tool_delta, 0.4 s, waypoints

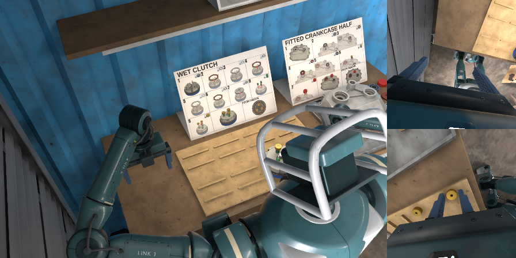R 463 1095 877, 0 100 0, 15 0 -99, 33. L -171 789 587, 1 100 1, 92 -1 39, 110. Base. Camera 1126, -4 73 69, 100 6 0

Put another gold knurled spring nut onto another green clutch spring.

R500500505 L500500500
